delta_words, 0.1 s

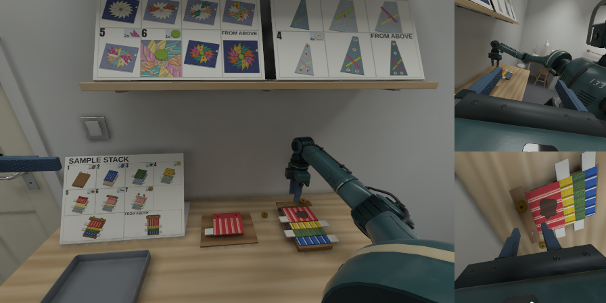R 269 437 582, 0 100 -2, -2 -2 -100, 44. L -256 120 178, 98 7 19, 19 -3 -98, 110. Base. Camera 534, 0 39 92, 100 0 0

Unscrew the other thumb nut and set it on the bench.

R right 27 away 4 cw 15 L right 0 B500500500
